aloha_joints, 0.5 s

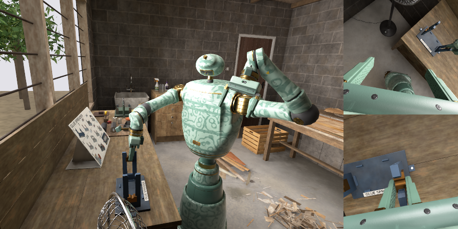R joints 77 11 -68 69 97 -121 -57, 584 -83 142, 17 -9 -98, -52 -86 -1, 21. L joints 103 71 -47 119 -132 144 0, 378 329 443, 40 -13 -91, 5 -99 16, 110. Torso joints 367. Base. Camera 1073 660 616, -69 -67 -27, -70 71 4
[1.795, 1.236, -0.816, 2.085, -2.310, 2.511, 0.003, 1.00, 1.349, 0.190, -1.189, 1.201, 1.692, -2.113, -0.988, 0.19, 0.367, 0.000, 0.000, 0.000]

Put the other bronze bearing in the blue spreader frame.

[1.797, 1.236, -0.817, 2.083, -2.311, 2.511, 0.001, 1.00, 1.293, 0.204, -1.297, 1.394, 1.395, -2.110, -0.823, 0.18, 0.367, 0.000, 0.000, 0.000]
